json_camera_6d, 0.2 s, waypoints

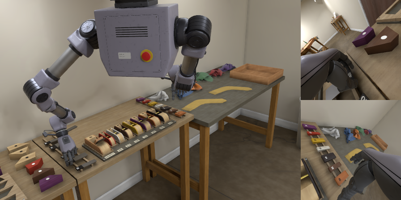R 172 -29 1805, 1 94 35, 38 -32 87, 96, tips 15 -12 123, 26 105 124, 5 106 125, -16 106 122, -40 102 103. L -443 329 1430, 7 92 38, -53 -29 79, 34, tips 15 -23 124, 23 -70 125, 5 -73 125, -11 -40 65, -27 -38 59. Base. Camera 1698, -6 -92 -39
{"right": {"position": [0.172, -0.029, 1.805], "rotation": [-0.925, -0.127, 0.357, 0.379, -0.325, 0.866], "gripper": 0.096, "thumb": [0.015, -0.012, 0.123], "index": [0.026, 0.105, 0.124], "middle": [0.005, 0.106, 0.125], "ring": [-0.016, 0.106, 0.122], "little": [-0.040, 0.102, 0.103]}, "left": {"position": [-0.443, 0.329, 1.430], "rotation": [-0.844, 0.259, -0.470, -0.532, -0.292, 0.795], "gripper": 0.034, "thumb": [0.015, -0.023, 0.124], "index": [0.023, -0.070, 0.125], "middle": [0.005, -0.073, 0.125], "ring": [-0.011, -0.040, 0.065], "little": [-0.027, -0.038, 0.059]}, "base": [0.000, 0.000, 0.000]}

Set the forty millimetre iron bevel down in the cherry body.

{"right": {"position": [0.172, -0.029, 1.805], "rotation": [-0.925, -0.127, 0.358, 0.379, -0.325, 0.866], "gripper": 0.096, "thumb": [0.015, -0.012, 0.123], "index": [0.026, 0.105, 0.124], "middle": [0.005, 0.106, 0.125], "ring": [-0.016, 0.106, 0.122], "little": [-0.040, 0.102, 0.103]}, "left": {"position": [-0.448, 0.331, 1.426], "rotation": [-0.844, 0.259, -0.470, -0.532, -0.292, 0.795], "gripper": 0.000, "thumb": [0.018, -0.054, 0.113], "index": [0.022, -0.056, 0.121], "middle": [0.005, -0.056, 0.119], "ring": [-0.011, -0.040, 0.063], "little": [-0.027, -0.038, 0.056]}, "base": [0.000, 0.000, 0.000]}
